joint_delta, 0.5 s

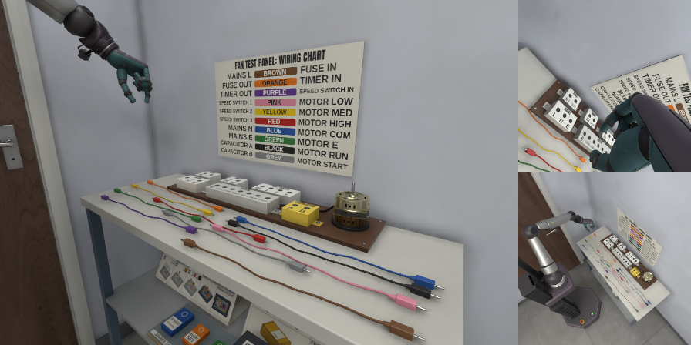R joints -74 40 -51 90 -8 42 36, 544 246 322, -2 -35 -94, 100 -3 -1, 16, tips 15 24 125, 16 67 125, 6 43 74, -10 40 66, -21 39 60. Torso joints 821. Base. Camera 106 -543 302, 77 59 -25, 60 -80 0

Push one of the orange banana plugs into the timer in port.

R554492450552418471421494t499504500i499498500m500500500r500500499l500500499 B500500500
